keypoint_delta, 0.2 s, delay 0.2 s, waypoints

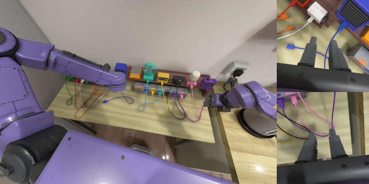R 372 493 239, 5 95 30, 99 0 -16, 28. L -142 517 396, -24 79 56, 92 0 39, 28. Base. Head 16 57. Camera 679, 0 84 54, 100 0 0

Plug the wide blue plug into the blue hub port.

R500500500500499501500499501 L505508481450504482470504454 B500500499
